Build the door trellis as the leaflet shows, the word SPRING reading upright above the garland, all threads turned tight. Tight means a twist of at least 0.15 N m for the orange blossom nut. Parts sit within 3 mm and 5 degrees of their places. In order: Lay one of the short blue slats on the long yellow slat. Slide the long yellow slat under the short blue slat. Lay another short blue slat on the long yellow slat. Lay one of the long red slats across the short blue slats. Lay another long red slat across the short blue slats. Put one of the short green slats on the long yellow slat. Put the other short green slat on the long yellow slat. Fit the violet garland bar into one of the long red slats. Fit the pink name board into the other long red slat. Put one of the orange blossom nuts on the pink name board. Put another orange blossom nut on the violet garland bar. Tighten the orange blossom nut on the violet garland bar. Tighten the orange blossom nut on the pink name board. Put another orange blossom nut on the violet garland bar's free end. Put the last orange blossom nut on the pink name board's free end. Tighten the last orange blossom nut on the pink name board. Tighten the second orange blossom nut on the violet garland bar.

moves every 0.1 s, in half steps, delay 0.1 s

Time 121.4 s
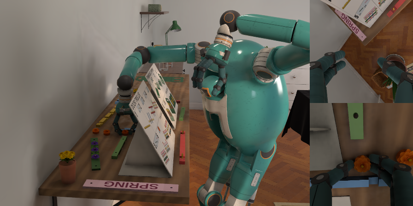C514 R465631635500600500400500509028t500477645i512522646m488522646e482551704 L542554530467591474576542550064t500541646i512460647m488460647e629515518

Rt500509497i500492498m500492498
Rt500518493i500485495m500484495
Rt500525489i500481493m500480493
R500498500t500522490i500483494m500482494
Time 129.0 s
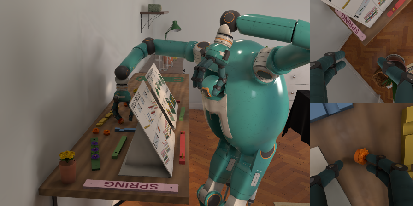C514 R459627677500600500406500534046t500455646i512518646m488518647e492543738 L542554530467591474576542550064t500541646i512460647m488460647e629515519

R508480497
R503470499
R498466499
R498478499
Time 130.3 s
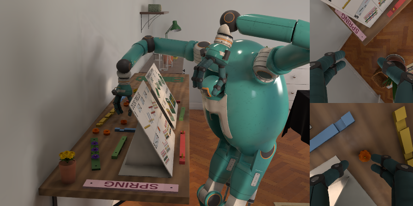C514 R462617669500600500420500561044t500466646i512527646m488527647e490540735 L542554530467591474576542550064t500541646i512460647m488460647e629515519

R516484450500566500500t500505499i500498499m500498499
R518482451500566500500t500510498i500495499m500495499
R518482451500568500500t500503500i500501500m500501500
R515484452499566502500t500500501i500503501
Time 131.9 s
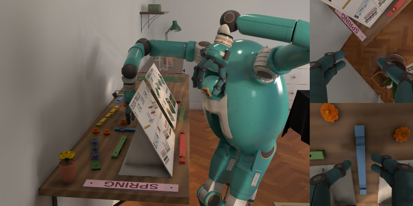C514 R470621647500600500510500599039t500471646i512527647m488527647e484543717 L542554530467591474576542550064t500541646i512460647m488460647e629515519

R500550500
R500536500
R500518500
R500506500
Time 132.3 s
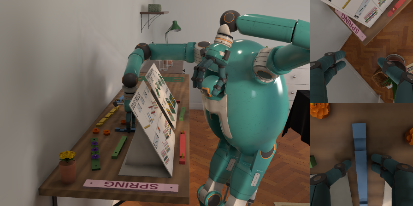C514 R470631647499600500510500599039t500471646i512527647m488527647e483548716 L542554530467591474576542550064t500541646i512460647m488460647e629515519

hold
hold
R502504501t500504500i500496500m500496500 L480500500500502500500
R502502501t500512500i500488500m500488500 L460498497500504500500
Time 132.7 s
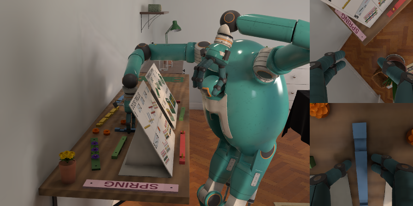C514 R470631647499600500510500599039t500472646i512527647m488528646e483548716 L541554530467591474576542550064t500541646i512460647m488460647e629515519

Rt500512500i500488500 L432498495499508502500
Rt500505498i500496499m500497499 L414496496499510502500
Rt500516494i500488496m500488496 L408496495499510502500
Rt500523489i500483493m500483493 L412496495499510502500e433480507
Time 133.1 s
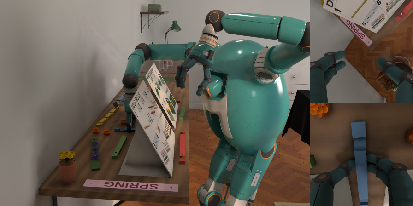C514 R470632647499600500510500599021t500481645i512518646m488518646e483548716 L526554529465591476579542545064t500541646i512460647m488460647e618511518

Rt500525489i500480493m500481493 L432496495499508502500e448486507
Rt500524488i500479492m500480492 L455498497499504502500e466490507
Ri500480492 L477500498499502502500
R498496499t500523489m500481493
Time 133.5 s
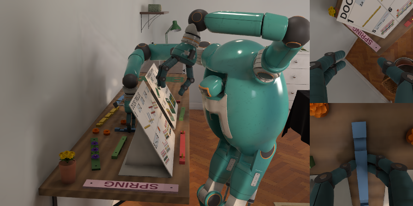C514 R470632647499600500510500599016t500484644i512516646m488517645e484548716 L512554528464590477580543541064t500541646i512460647m488460647e605508520

R498478499i500481492m500482493
R500454500
R503428499500498500500t500521490i500482493
R505406498499494502500
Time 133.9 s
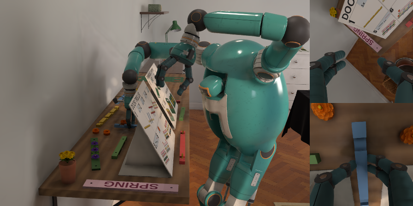C514 R470625647499600500510500599016t500484644i512517646m488517646e484546717 L512553528463590477580543541064t500541646i512460647m488460647e605507520

R505390498496490505500
R508388497496490505500m500483494e510442516
R509390495498490505500e511442509
R509388495498488505500e513446506
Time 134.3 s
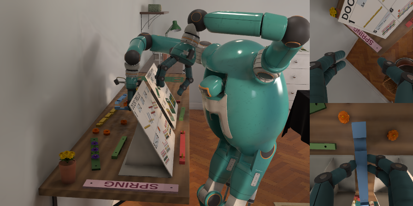C514 R471601647496600497503503600016t500484644i512517646m488517646e486535720 L512553528463590477580543541064t500541646i512460647m488460647e605508520

R507388494498488505500t500520491i500483493m500483493
R509390495498488505500
R509388495497486507500
R512388492496482509500t500519491m500484493
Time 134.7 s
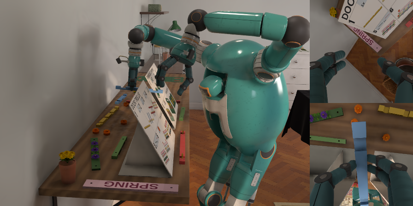C514 R473576646491599494493505600016t500484644i512517646m488517646e488524722 L512553528463590477580543541064t500541646i512460647m488460647e605507520

R520392489498472510500
R526398486499462513500e514458493
R533424480497452516500e514464498
R539458478498444519500
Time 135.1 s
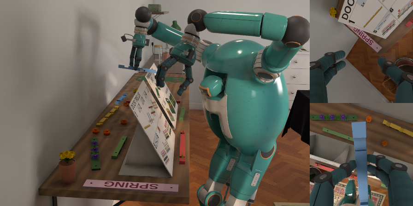C514 R478553643484598488469506595016t500483644i512516646m488517646e492514721 L512553528463590477580543541064t500541646i512460647m488460647e605507520

R541484477499440522500
R542500475501440522500
R539508476501442522500
R538510480503448523500
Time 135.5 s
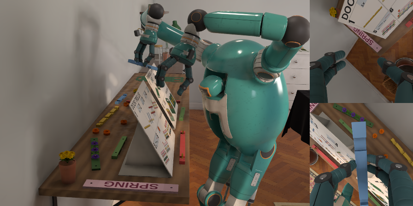C514 R487550637475594479430498572016t500483644i512516646m488517646e493512721 L512553528463590477580543541064t500541646i512460647m488460647e605507520

R529510485502460519500
R520508489501474513500
R510506493499486506500
R503502499
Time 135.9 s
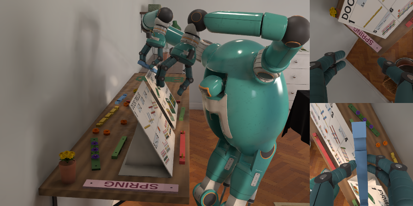C514 R492552634469591472415486551016t500483644i512516646m488517646e492513721 L512553528463590477580543541064t500541646i512460647m488460647e605507520

hold
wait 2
B499496494
B496490483
B493483472
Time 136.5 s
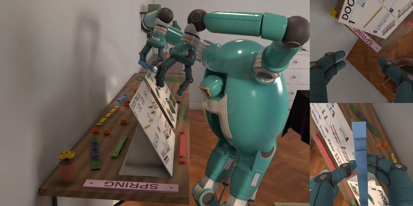C514 R492552635469591472415486550016t500483644i512516646m488517646e492513722 L511554529463590478580543541064t500541646i512460647m488460647e604507521

B490476463
B488471455
B486469449
B486469447
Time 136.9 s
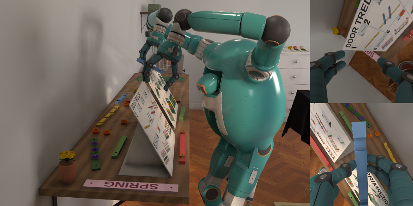C514 R491552657466591476421486559016t500483644i512516646m488517646e501513744 L499553550461590482584543532064t500541646i512460647m488460647e590507531

B486469449
B487471453
B489474458
B491479466
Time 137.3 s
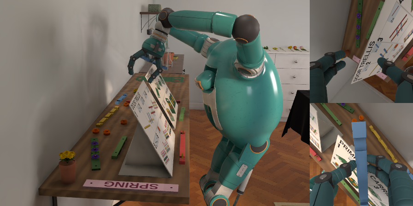C514 R494552689463591481431487571016t500483644i512516646m488517646e517513772 L485553581458590488588543518064t500541646i512460647m488460647e572507549

B494486476
R501500494502500500500 B497493488
R499500494 B499497494
L498502496 B500494490
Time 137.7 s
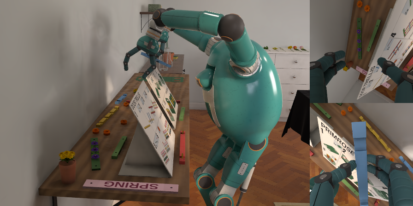C514 R497552704461591484437487576016t500483644i512516646m488517646e527513785 L480553598457590491589543511064t500541646i512460647m488460647e564507558

B500486480
B500479470
B499474462
B498470456
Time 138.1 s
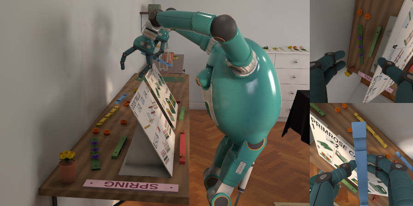C514 R498552714461591487441486579016t500483644i512516646m488517646e532513794 L475554609457590494590543506064t500541646i512460647m488460647e557507566

B498467453
B498466451
B499468453
B499470456
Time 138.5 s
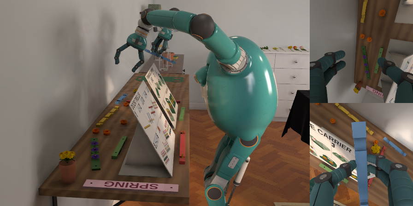C514 R504552743459591492453486587016t500483644i512516646m488517646e549513817 L466553642457590500590543493064t500541646i512460647m488460647e541507587

B499474461
B499478468
B499485477
B499492488
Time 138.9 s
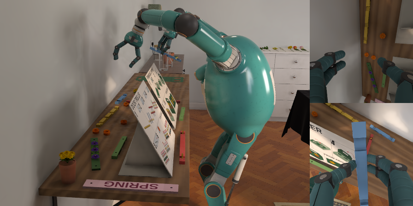C514 R511552766458591497464486592016t500483644i512516646m488517646e565513834 L462553671457590505588543483064t500541646i512460647m488460647e529507607

B500496494
B502494491
B505488480
B507480468
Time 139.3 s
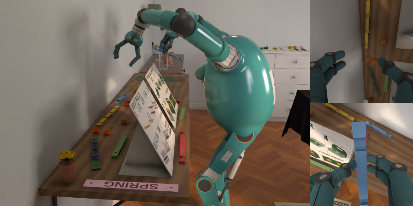C514 R514552771458591499467486593016t500483644i512516646m488517646e570513839 L461553678457590507588543480064t500541646i512460647m488460647e527507612

B509473458
B510469452
B510467449
B510467447
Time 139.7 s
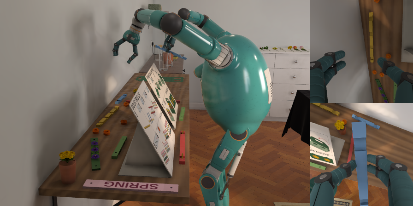C514 R521552794459591504478486597016t500483644i512516646m488517646e584513853 L457553707458590511585543469064t500541646i512460647m488460647e514507634

B510469450
Rt500519492i500482493m500483493 B509471454
B507475461
B506481470
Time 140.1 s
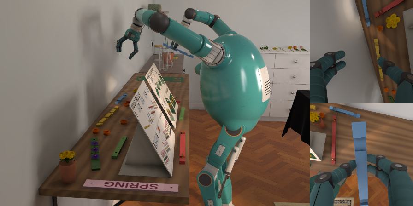C514 R534552821460591510493486599016t500483644i512516646m488517646e605513869 L457553745460590517579543457064t500541646i512460647m488460647e503507663

B504489481
hold
Rt500518492i500484493m500484493
hold
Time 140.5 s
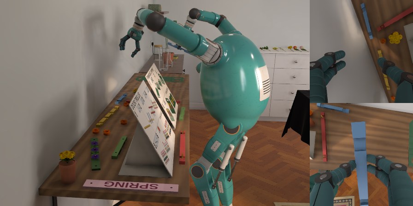C514 R540552831460591512499486599016t500483645i512516646m488516646e615513875 L460553761461590520576543452064t500541646i512460647m488460647e499507676

hold
hold
hold
hold
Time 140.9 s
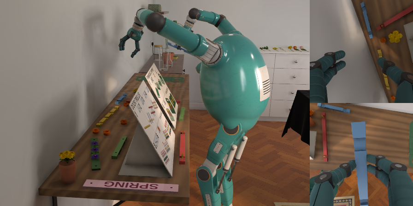C514 R540552830460591512499486599016t500483645i512516646m488516646e615513874 L459553759461590520576543452064t500541646i512460647m488460647e499507675

hold
L495514486500498500500
L492530471500494497500
L487550453499492496500
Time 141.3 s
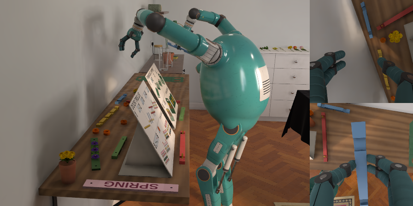C514 R540552830460591512499486599016t500483645i512516646m488516646e615513875 L459554758461590520576543452064t500541646i512460647m488460647e500508674

L483564437499490496500
L480572429501488494500
L480574426500486493500
L480574426498486494500
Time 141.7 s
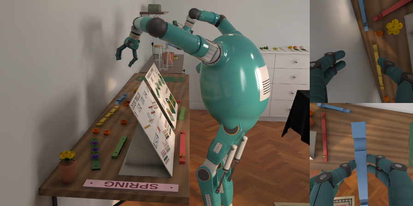C514 R540552830460591512499486599016t500483645i512516646m488516646e615513875 L456568745463591517581541459064t500541646i512460647m488460647e502514665

L479576427499486496500
L478576427499486496500
L480576426499486496500
L480576426499488496500
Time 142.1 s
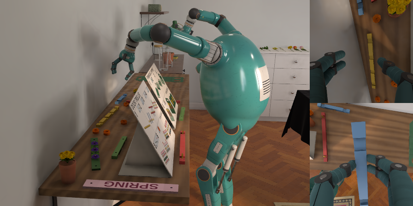C514 R540552830460591512499486599016t500483645i512516646m488516646e615513875 L451584729465593513587537467064t500541646i512460647m488460647e506520656

L478574427499488496500
L479576424498486494500
L480576429499486496500
L482576439499488496500
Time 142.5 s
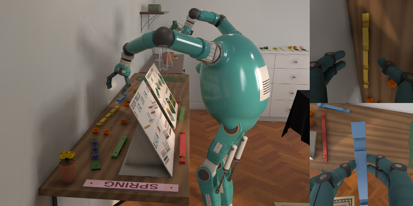C514 R540552830460591512499486599016t500483645i512516646m488516646e615513875 L447601712468594509591533476064t500541646i512460647m488460647e509524651

L486574451499490498500
L492560474
L498544490500498500500e488502514
L500524497
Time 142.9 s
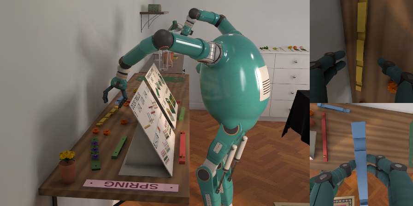C514 R540552830460591512499486599016t500483645i512516646m488516646e615513875 L444617702469595506593531482064t500541646i512460647m488460647e508526651

L501506502
L503502500499500498500
hold
hold
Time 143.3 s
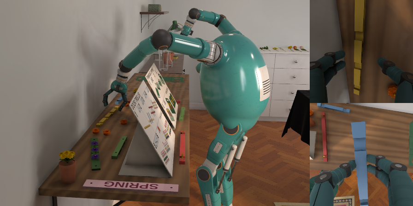C514 R540552830460591512499486599016t500483645i512516646m488516645e615513874 L444620701470595506593531483064t500541646i512460647m488460647e506526652

Lt500491500i500494500m500494500
Lt500483501
Lt500476497
Lt500471490
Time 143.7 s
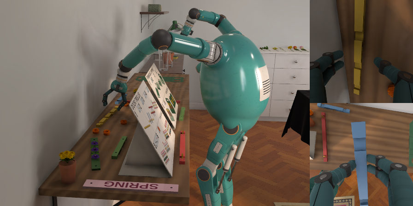C514 R540552830460591512499486599016t500483645i512516646m488516645e615513874 L444620702470595506594531482058t500530646i512456647m488456647e506526653

Lt500472487
Lt500476488
Lt500481490
Lt500483491
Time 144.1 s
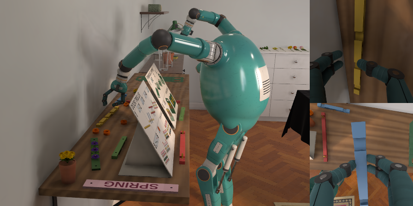C514 R540552830460591512499486599016t500483645i512516646m488516645e615513874 L444620702470595506594531482026t500498633i512454647m488454647e506526653

Lt500485491
hold
hold
Lt500498497
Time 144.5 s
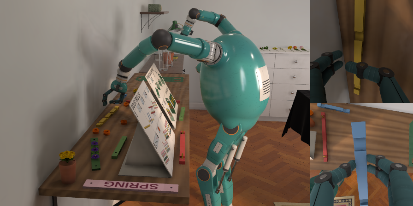C514 R540552830460591512499486599016t500483645i512516646m488516645e615513874 L444620702470595506594531482009t500481623i512454647m488454647e506526653

L499504498
L499518498t500500497
L498536497t500501498
L497552495t500501498
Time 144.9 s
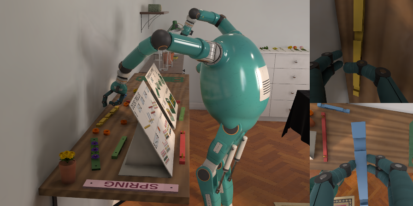C514 R540552830460591512499486599016t500483645i512516646m488516645e615513874 L444623701470595506594531482008t500480620i512454647m488454647e506526653

L497560495t500500497
L499552498t500499496
L500534500t500499496
L500518500
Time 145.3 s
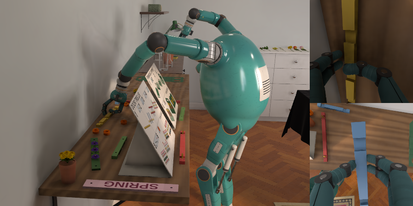C514 R540552830460591512499486599016t500483645i512516646m488516645e615513874 L443634701470595505594531482008t500480616i512454647m488454647e502529657

hold
hold
hold
L500502500t500500501
L500504500t500500502
